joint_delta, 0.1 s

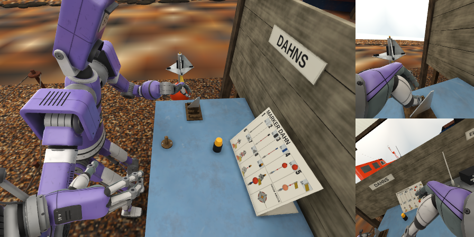R joints 14 55 80 115 112 -104 57, 262 -402 1290, 27 84 -47, 95 -31 0, 96, tips 15 -12 123, 21 106 124, 4 106 125, -13 107 122. L joints 27 30 -16 118 -22 -91 111, 504 331 949, 64 4 -77, -11 -98 -14, 23, tips 15 -28 125, 24 -66 125, 6 -66 125, -10 -40 66. Torso joints 482. Base. Camera 404 -607 1658, 2 71 -71, 100 -4 -2

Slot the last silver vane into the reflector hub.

Rt500500500i500500500r500500500 L489465505472460511569501t500500500i500500501m500500500r500500499 B500500500
